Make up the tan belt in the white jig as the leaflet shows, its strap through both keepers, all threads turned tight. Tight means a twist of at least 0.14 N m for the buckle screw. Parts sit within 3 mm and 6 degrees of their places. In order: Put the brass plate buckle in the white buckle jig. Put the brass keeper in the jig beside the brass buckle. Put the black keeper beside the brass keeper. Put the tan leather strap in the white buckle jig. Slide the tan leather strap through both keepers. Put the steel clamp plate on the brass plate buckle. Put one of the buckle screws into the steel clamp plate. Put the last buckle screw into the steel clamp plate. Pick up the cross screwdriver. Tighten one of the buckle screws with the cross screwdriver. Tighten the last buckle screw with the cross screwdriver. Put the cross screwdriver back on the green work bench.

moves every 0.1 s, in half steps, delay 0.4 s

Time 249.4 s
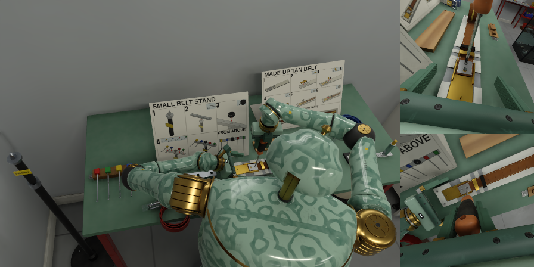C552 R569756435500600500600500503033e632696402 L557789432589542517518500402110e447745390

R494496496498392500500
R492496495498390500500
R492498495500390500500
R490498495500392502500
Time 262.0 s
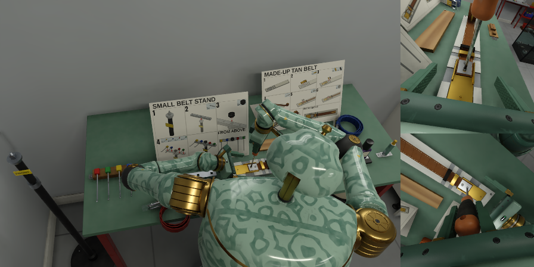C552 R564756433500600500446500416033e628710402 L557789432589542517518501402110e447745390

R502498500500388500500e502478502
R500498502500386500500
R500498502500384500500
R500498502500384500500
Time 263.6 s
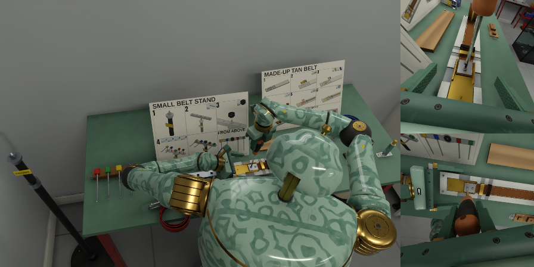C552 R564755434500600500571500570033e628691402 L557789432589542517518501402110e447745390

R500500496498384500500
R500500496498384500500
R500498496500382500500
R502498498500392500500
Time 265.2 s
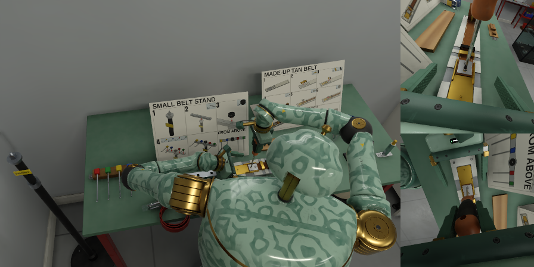C552 R563756433500600500498500600033e627690402 L557789432589542517518501402110e447745390

R504504500500618500500
R504504500500620500500
R504504498500622500500
R504504498500620500500
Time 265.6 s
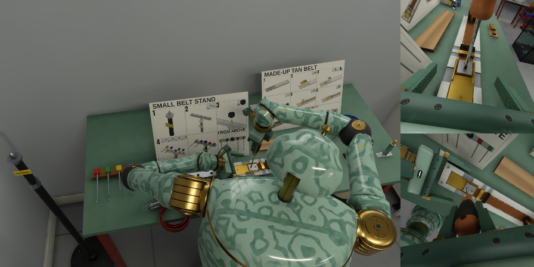C552 R563756434500600500569500573033e628692402 L557789432589542517518500402110e447745390

R504504498500620500500
R502504498500620500500
R502504498500622500500
R502502496500620500500
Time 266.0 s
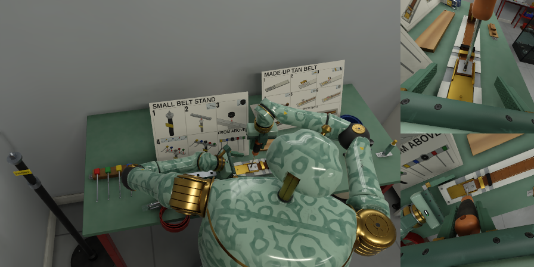C552 R564756434500600500600500494033e629697402 L557789432589542517518501402110e447745390

R500502496500620500500e498536498
R500502498500620500500
R498502498500618500500
R498502498500612502500
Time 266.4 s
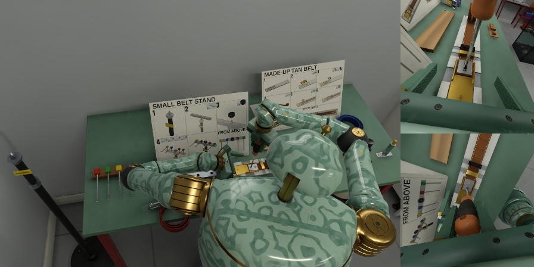C552 R564756433500600500558500419033e629702402 L557789432589542517518501402110e447745390

R500502498500572502500
hold
hold
R500502498500502500500
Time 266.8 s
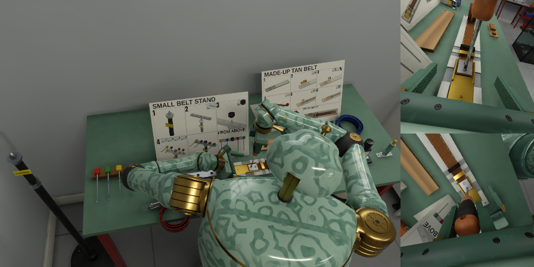C552 R564756433501600500475500403033e628708402 L557789432589542517518501402110e447745390

hold
R500502500
hold
hold
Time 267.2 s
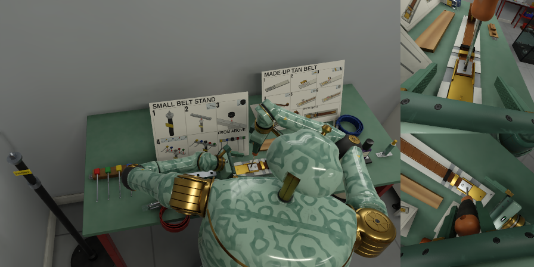C552 R564756433500600500446500416033e628711402 L557789432589542517518501402110e447745390

R500496498500492500500
R502490498500478500500
R502490500500442500500
R502496500500406500500
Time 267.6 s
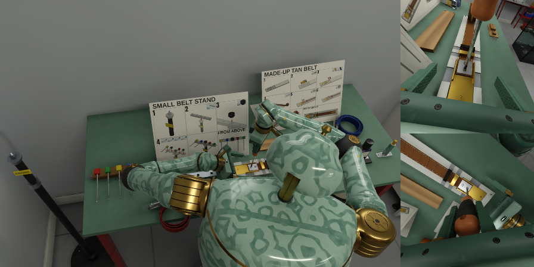C552 R564756433501600500446500416033e628711402 L557789432589542517518501402110e447745390

R502498502500388500500
R502498502500384500500
R500498502500384500500
R498498502500386500500e500480500
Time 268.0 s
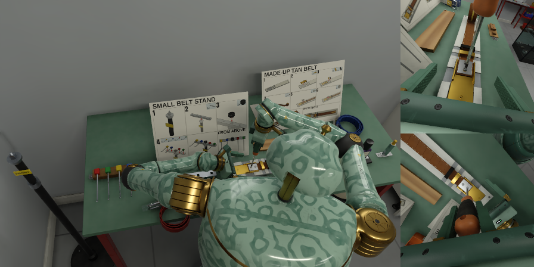C552 R565755433501600500466500406033e629708402 L557789432589542517518500402110e447745390

R498498502500384500500
R498498500500384500500
R498498500500384500500
R498498500500384500500
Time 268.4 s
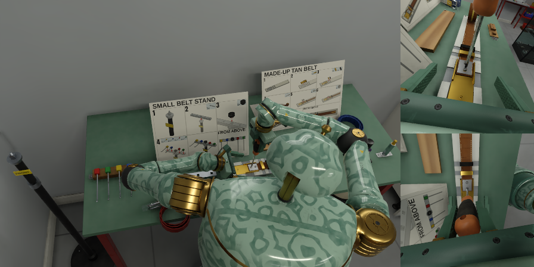C552 R565755433500600500548500412033e630702402 L557789432589542517518501402110e447745390

R498498500500384500500
R498498500500384500500
R498498500500384500500
R498498498500386500500e496486500
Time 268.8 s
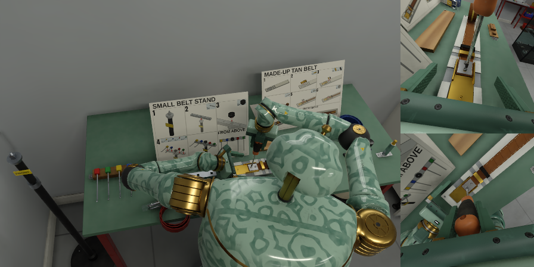C552 R564755434500600500598500480033e629697402 L557789432589542517518500402110e447745390

R498500496500384500500
R498498496498384500500
R500498498500384500500
R500498498500384500500
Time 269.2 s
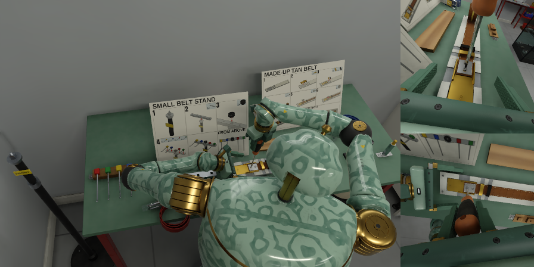C552 R564755434500600500579500562033e628692402 L557789432589542517518500402110e447745390

R500498496500384500500
R500498496498384500500
R502500496498384500500
R500500498500392500500e498496500
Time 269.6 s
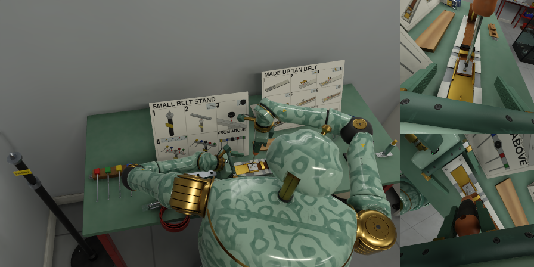C552 R563755433500600500493500600033e627688402 L557789432589542517518500402110e447745390

R500506498500432500500
R502510498500484500500
R500508498500544500500
R500504500500592498500
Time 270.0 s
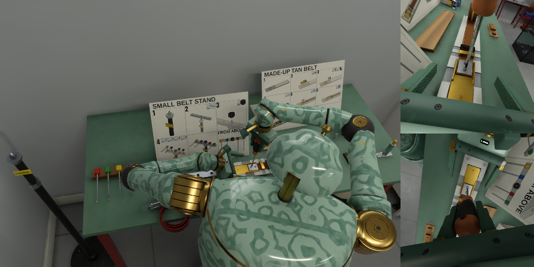C552 R564755433500600499426500567033e627685401 L557789432589542517518500402110e447745390

R500504502500616498500
R500504502500620500500
R502504502500620500500
R502504502500620500500
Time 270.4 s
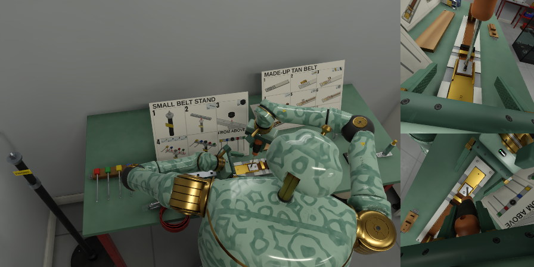C552 R564756433499600500416499555033e627686402 L557789432589542517518501402110e447745390

R502504502500620500500e504524502
R504504502500618498500
R504504500500620500500
R504504500500622500500
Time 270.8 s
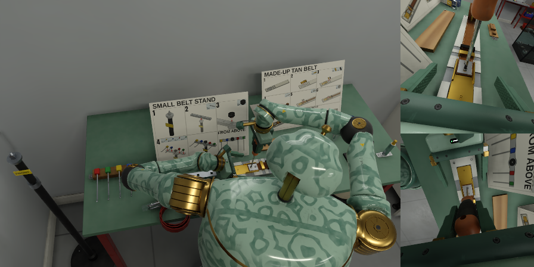C552 R563756433499600500487500599033e627689402 L557789432589542517518501402110e447745390

R504504500500620498500
R504504500498620500500
R504504498500620500500e504530500
R504504496500620500500
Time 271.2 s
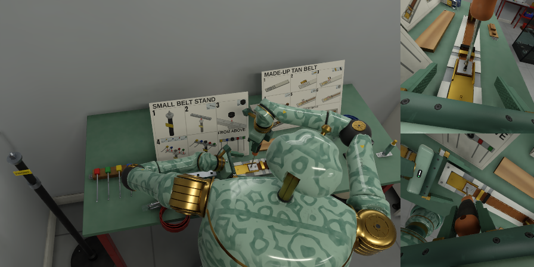C552 R564756434499600501576500565033e628694402 L557789432589542517518501402110e447745390

R504504496500622500500
R502504498498622500500
R502504498498620500500
R502502496498620500500
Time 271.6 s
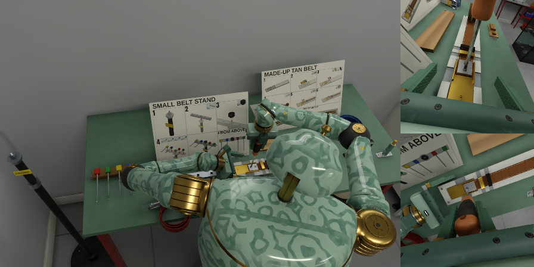C552 R564756434500600501600500494033e629697402 L557789432589542517518501402110e447745390

R500502496500620500500
R500502496500620500500
R500502496500618500500e496538498
R500502496500612500500
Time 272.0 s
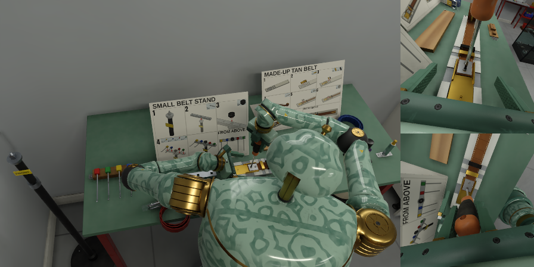C552 R565756433500600500549500413033e629704402 L557789432589542517518500402110e447745390

R500502498500572502500
hold
hold
hold
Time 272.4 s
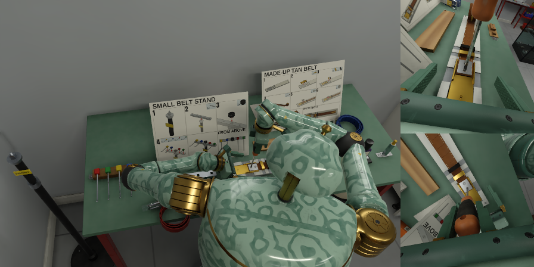C552 R565757433501600500475500403033e629709402 L557789432589542517518501402110e447745390

R500496500500494500500
R500490498500480500500
R502490500500442500500
R502494500500404500500
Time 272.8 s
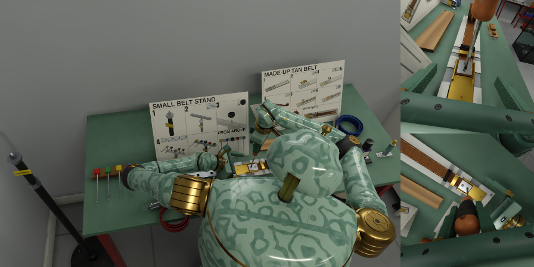C552 R565757433500600500446500416033e629711401 L557789432589542517518501402110e447745391

R502498502500388500500
R500498502500386500500
R500498502500384500500
R500498502500384500500
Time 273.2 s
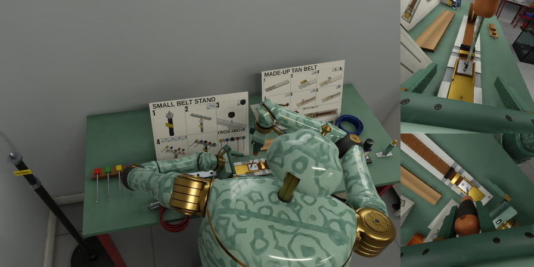C552 R565755433500600500475500403033e629707402 L557789432589542517518501402110e447745391

R498498502500384500500
R498498502500382500500
R498498500500382500500e498482500
R498498500500384500500
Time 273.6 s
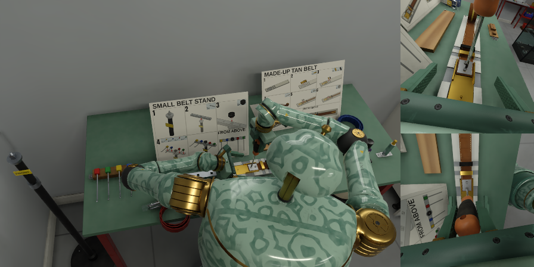C552 R565755433500600500548500412033e630702402 L557789432589542517518500402110e447745390

R498500500500384500500
R498500500500384500500
R498498498500386502500
R498498498500384502500
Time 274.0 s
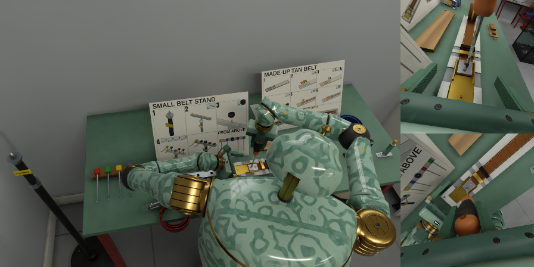C552 R564755434500600500600500491033e629696402 L557789432589542517518501402110e447745390

R498498498500384500500
R498498498500384500500
R498498496500382500500
R500498496500384500500e496490500
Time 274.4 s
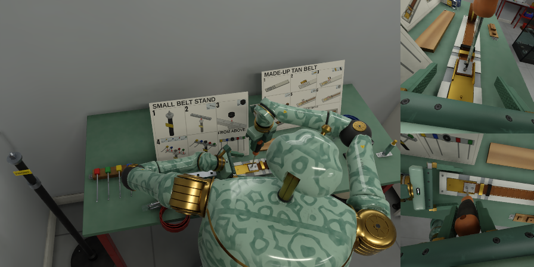C552 R564755434500600500579500561033e628692402 L557789432589542517518500402110e447745390

R500498496500386500500
R500498496498384500500
R500498496498384500500
R502500498500390500500
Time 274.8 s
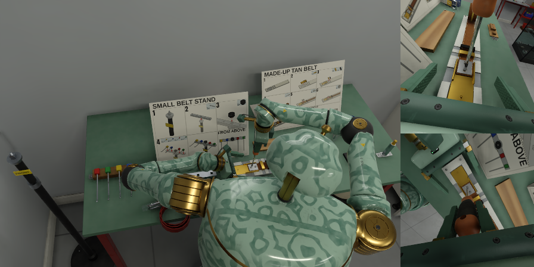C552 R564755433499600500493500600033e628688402 L557789432589542517518500402110e447745390

R502506498500432500500
R500510498500484500500
R498510498500544500500
R498510500500590500500
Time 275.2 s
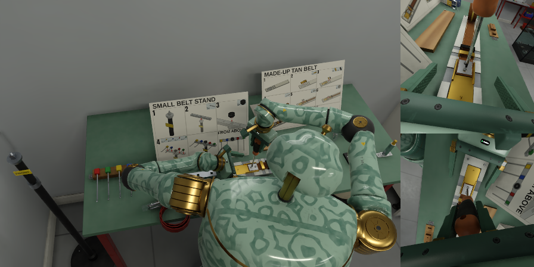C552 R564755433500600499426500567033e627686401 L557789432589542517518500402110e447744390

R500510502500610500500e502524504
R502510502500614500500e508526503
R502510502500616500500
R502510504500616500500
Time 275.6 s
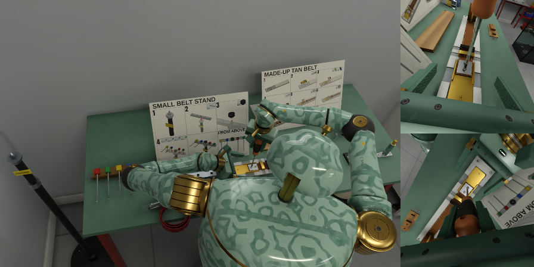C552 R564756432500600500416500554033e627685401 L557789432589542517518501402110e447744390

R502510502500616500500
R504510502500616500500
R504510502500616498500
R506510503500616498500
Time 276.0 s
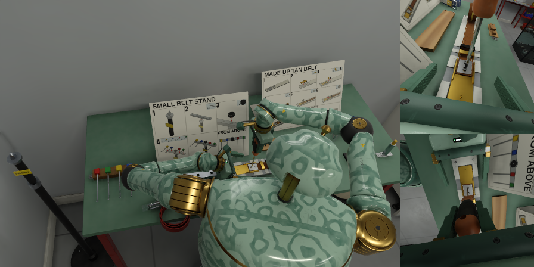C552 R563756433500600500483500599033e627689402 L557789432589542517518501402110e447745390

R506510501500616498500e506530501
R506510501500616498500
R506510499500616498500
R504506496498616500500
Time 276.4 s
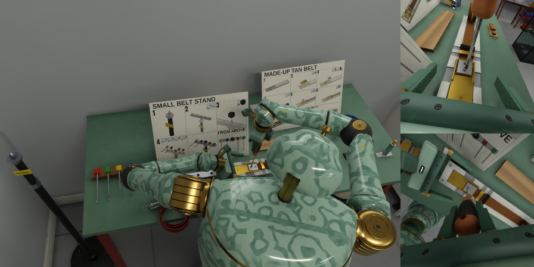C552 R563756434499600500562501578033e628692402 L557789432589542517518501402110e447745390

R504504496498616500500
R504504496498614500500
R502504496498616500500
R502502496498616500500
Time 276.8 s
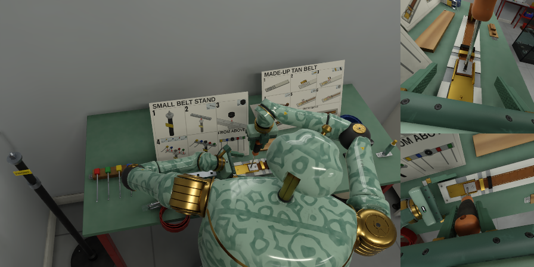C552 R564757434499600501600501505033e629697402 L557789432589542517518500402110e447745390

R500502496498614500500e496532500
R500502496498614500500
R500502496498614500500
R500502496500608500500
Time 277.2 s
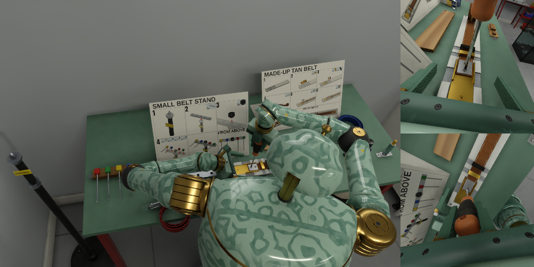C552 R565757433500600501569501428033e630701402 L557789432589542517518501402110e447745390

R500502496500568500500
hold
hold
hold
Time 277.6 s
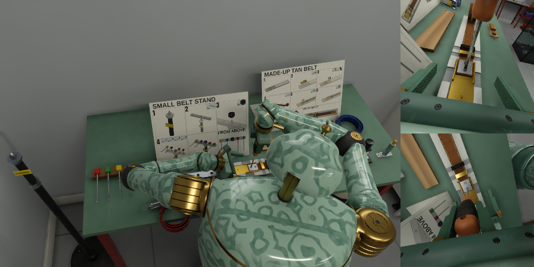C552 R565757433501600500483500402033e629708402 L557789432589542517518501402110e447745390

R500502498498512500500
R500502498498524500500
R500502498500528500500
R500502498500526500500
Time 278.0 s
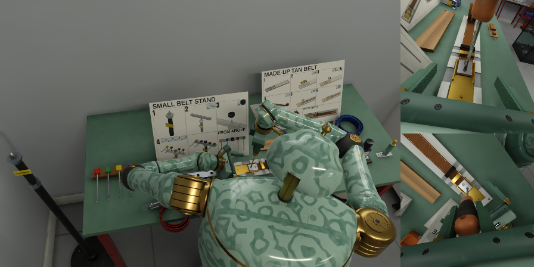C552 R565757433500600500464500407033e629709402 L557789432589542517518501402110e447745390

R502502498500516500500
hold
hold
R500502500498502500500
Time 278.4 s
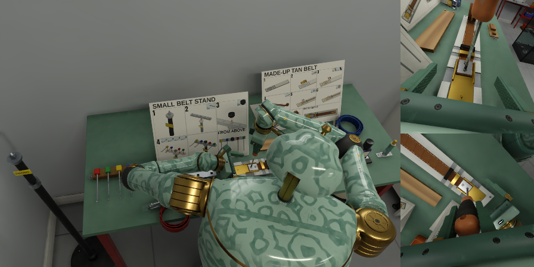C552 R565757433501600500450501413033e629710402 L557789432589542517518500402110e447745390

hold
hold
R502496498500492500500
R502490498500478500500
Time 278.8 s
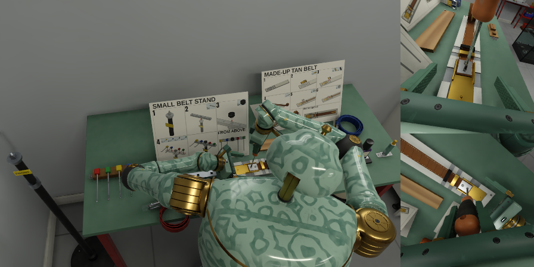C552 R565757433500600500446500416033e629711401 L557789432589542517518501402110e447745390

R502490500500442500500
R502496502500406500500
R502498502500388500500e502478502
R500498502500384500500
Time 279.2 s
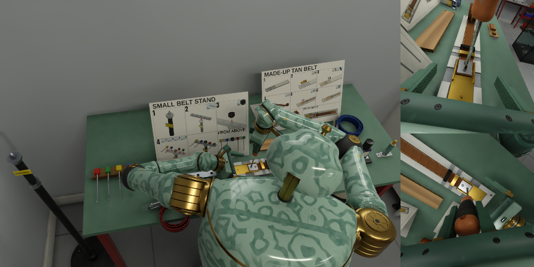C552 R565757433500600500448500415033e629710402 L557789432589542517518500402110e447745390

R500498502500384500500
R500498500500384500500
R500498500500386500500
R498498502500384500500
